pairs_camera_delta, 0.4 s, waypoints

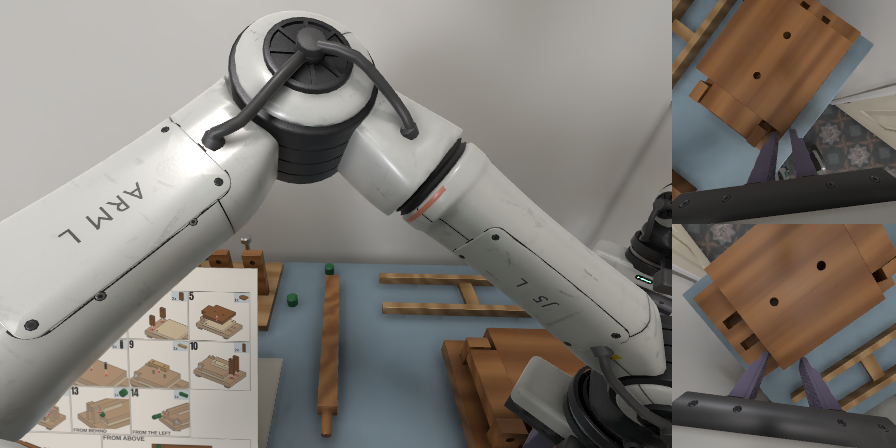R 444 193 527, -2 83 56, -69 -42 59, 56. L 248 292 371, 11 75 66, 69 42 -59, 22. Base. Camera 532, 0 -83 -56

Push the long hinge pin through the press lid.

R: position x=-3 y=-30 z=-28 | L: position x=-5 y=-27 z=-11 rotation rx=+1.2 ry=+0.7 rz=-0.1 grip=+6 | base forward=+0 left=+0 turn_left=+0.0
